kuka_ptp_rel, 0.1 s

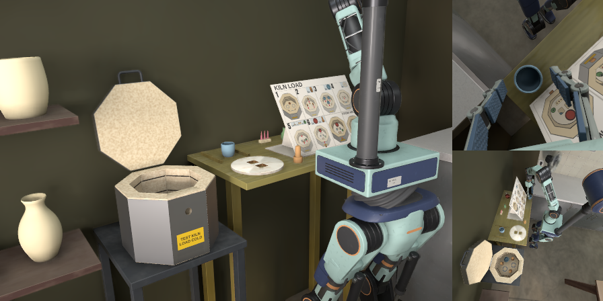R joints 12 36 -41 99 17 68 -36, 331 -308 1007, -25 11 -96, 39 92 0, 78. Torso joints 397. Base. Camera -823 891 1370, 87 -40 -28, -43 -90 -5

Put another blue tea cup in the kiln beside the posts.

PTP_REL {A1 0.21, A2 0.48, A3 0.31, A4 0.30, A5 0.30, A6 -0.76, A7 -0.13}
